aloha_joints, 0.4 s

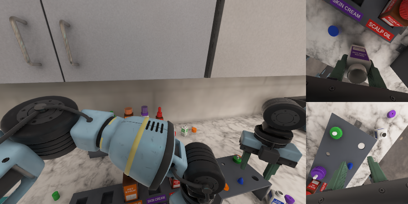R joints 137 65 -99 114 103 -96 84, 439 -335 145, 0 0 -100, -59 -81 0, 47. L joints 134 -4 -103 100 -74 73 -51, 353 -97 66, 1 0 -100, 48 -88 0, 42. Torso joints 422. Base. Camera 199 0 471, 94 0 -34, 0 -100 0
[2.336, -0.071, -1.800, 1.751, -1.287, 1.277, -0.897, 0.38, 2.394, 1.141, -1.734, 1.984, 1.791, -1.684, 1.472, 0.42, 0.422, 0.000, 0.000, 0.000]

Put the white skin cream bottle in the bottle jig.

[2.370, -0.003, -1.744, 1.741, -1.239, 1.349, -1.013, 0.34, 2.392, 1.121, -1.728, 1.993, 1.797, -1.681, 1.500, 0.42, 0.422, 0.000, 0.000, 0.000]
